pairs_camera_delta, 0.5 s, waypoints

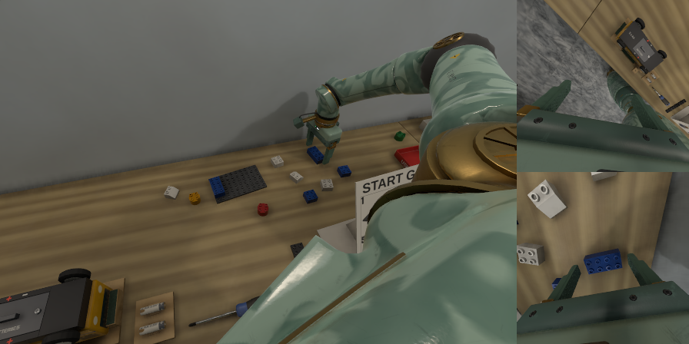R 197 -70 802, 0 65 76, -43 -69 59, 86. L -488 202 57, 0 64 77, 71 -54 45, 110. Base. Head -45 50. Camera 600, 0 -64 -77

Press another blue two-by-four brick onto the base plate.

R: position x=-1 y=+6 z=+8 rotation rx=+0.1 ry=-0.1 rz=+0.0 | L: position x=+0 y=+0 z=+0 | base forward=+0 left=+0 turn_left=+0.0
